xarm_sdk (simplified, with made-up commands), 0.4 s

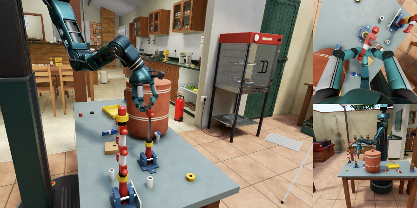R 364 -444 229, 4 -21 -98, -100 1 -4, 8, tips 0 -17 152, 8 5 149, -10 6 151. Base. Camera 127 -1066 456, 40 87 -30, 91 -41 4
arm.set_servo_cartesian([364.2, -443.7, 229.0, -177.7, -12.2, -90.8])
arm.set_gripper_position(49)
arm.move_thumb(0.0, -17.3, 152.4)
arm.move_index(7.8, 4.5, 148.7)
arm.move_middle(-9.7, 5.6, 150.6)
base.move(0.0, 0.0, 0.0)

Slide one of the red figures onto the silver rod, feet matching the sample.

arm.set_servo_cartesian([364.5, -443.6, 154.3, -178.8, -12.5, -90.6])
arm.set_gripper_position(2)
arm.move_thumb(0.0, -6.4, 147.5)
arm.move_index(7.8, 2.5, 148.7)
arm.move_middle(-6.7, -0.4, 147.6)
